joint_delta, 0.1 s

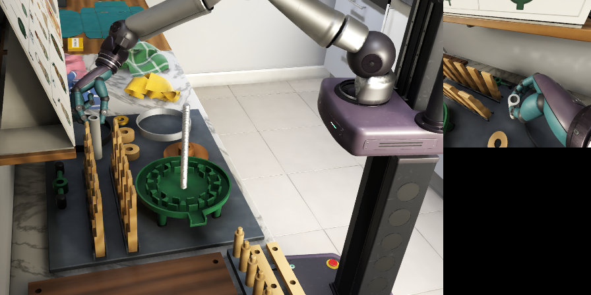R joints 19 65 5 55 54 54 -51, 735 -24 120, -14 56 -82, 97 25 0, 19, tips 15 28 124, 23 62 125, 6 62 125, -10 41 57, -21 38 54. Torso joints 752. Base. Camera 630 1134 791, -16 -83 -54, -99 14 7

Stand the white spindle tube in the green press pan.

R500495499500499503504485t502521493i498489496m500490496r500500499l500501500
